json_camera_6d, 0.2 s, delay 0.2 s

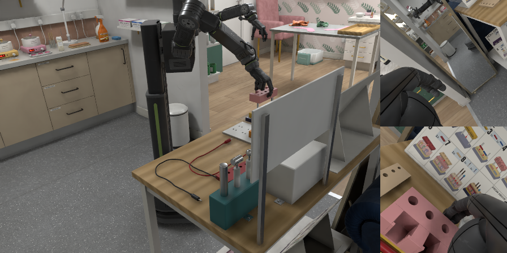R 327 -150 1452, 6 90 43, 69 28 -67, 50, tips 13 9 105, 20 71 105, 5 71 105, -9 36 47, -18 35 43. L 427 -548 2022, 6 90 43, -70 -27 67, 77, tips 13 5 105, 20 -84 106, 5 -84 106, -8 -34 55, -18 -33 50. Base. Camera 1495, -6 -90 -43
{"right": {"position": [0.327, -0.150, 1.452], "rotation": [0.726, -0.337, 0.600, 0.686, 0.281, -0.672], "gripper": 0.050, "thumb": [0.013, 0.009, 0.105], "index": [0.020, 0.071, 0.105], "middle": [0.005, 0.071, 0.105], "ring": [-0.009, 0.036, 0.047], "little": [-0.018, 0.035, 0.043]}, "left": {"position": [0.427, -0.548, 2.022], "rotation": [-0.715, 0.343, -0.610, -0.697, -0.269, 0.665], "gripper": 0.077, "thumb": [0.013, 0.005, 0.105], "index": [0.020, -0.084, 0.106], "middle": [0.005, -0.084, 0.106], "ring": [-0.008, -0.034, 0.055], "little": [-0.018, -0.033, 0.050]}, "base": [0.000, 0.000, 0.000]}

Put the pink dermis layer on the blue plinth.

{"right": {"position": [0.328, -0.139, 1.457], "rotation": [0.720, -0.345, 0.602, 0.691, 0.284, -0.665], "gripper": 0.035, "thumb": [0.014, 0.041, 0.097], "index": [0.019, 0.056, 0.103], "middle": [0.005, 0.056, 0.101], "ring": [-0.009, 0.036, 0.047], "little": [-0.018, 0.035, 0.042]}, "left": {"position": [0.427, -0.548, 2.022], "rotation": [-0.715, 0.343, -0.609, -0.696, -0.268, 0.666], "gripper": 0.077, "thumb": [0.013, 0.006, 0.105], "index": [0.020, -0.084, 0.106], "middle": [0.005, -0.084, 0.106], "ring": [-0.008, -0.034, 0.055], "little": [-0.018, -0.033, 0.049]}, "base": [0.000, 0.000, 0.000]}
